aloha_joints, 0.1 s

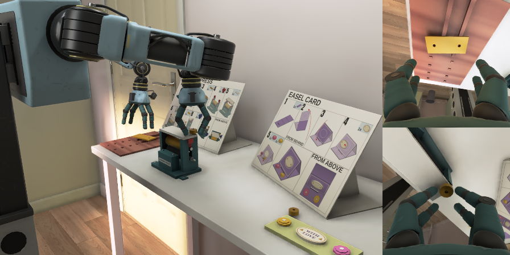R joints 75 25 -88 93 -102 93 -77, 449 -74 147, -7 -10 -99, 82 -57 0, 31, tips 19 -23 131, 19 24 131, -19 24 131, -19 -24 131. L joints 94 51 -125 83 -75 68 -51, 467 326 86, -18 -4 -98, 24 -97 0, 109, tips 19 62 131, 19 -63 131, -19 -63 131, -19 63 131. Torso joints 820. Base. Camera -228 -994 479, 57 78 -27, 80 -60 -3
[1.646, 0.898, -2.178, 1.449, -1.311, 1.179, -0.890, 0.97, 0.019, 0.062, 0.131, 0.019, -0.063, 0.131, -0.019, -0.063, 0.131, -0.019, 0.063, 0.131, 1.316, 0.429, -1.540, 1.619, -1.784, 1.625, -1.343, 0.28, 0.019, -0.023, 0.131, 0.019, 0.024, 0.131, -0.019, 0.024, 0.131, -0.019, -0.024, 0.131, 0.820, 0.000, 0.000, 0.000]

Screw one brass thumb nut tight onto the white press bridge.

[1.646, 0.898, -2.178, 1.449, -1.311, 1.179, -0.890, 0.97, 0.019, 0.062, 0.131, 0.019, -0.063, 0.131, -0.019, -0.062, 0.131, -0.019, 0.062, 0.131, 1.363, 0.434, -1.597, 1.640, -1.818, 1.583, -1.954, 0.28, 0.019, -0.023, 0.131, 0.019, 0.023, 0.131, -0.019, 0.023, 0.131, -0.019, -0.024, 0.131, 0.820, 0.000, 0.000, 0.000]
